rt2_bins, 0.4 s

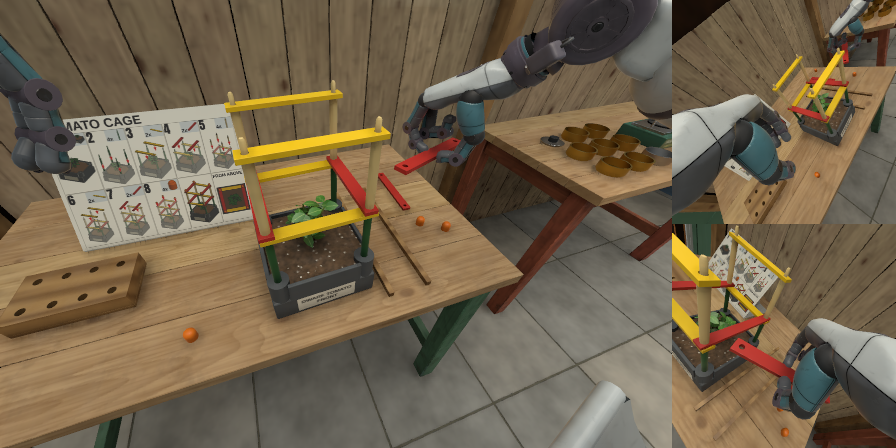R 523 -425 254, 3 7 -100, 99 17 4, 8, tips 25 37 133, 27 75 135, 9 55 79. L 519 77 395, 0 0 -100, -71 70 0, 36, tips 21 -30 153, 34 -86 154, 9 -86 155. Base. Head -32 43. Camera 247 -44 495, 62 -39 -68, -53 -85 0

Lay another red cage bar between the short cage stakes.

0 152 157 195 127 126 157 255 128 128 128 128 128 128 128 128 128 128 128 128 128 128 128 178 128 128 128 128 128 128 128 128 128 128 128 128 128 128
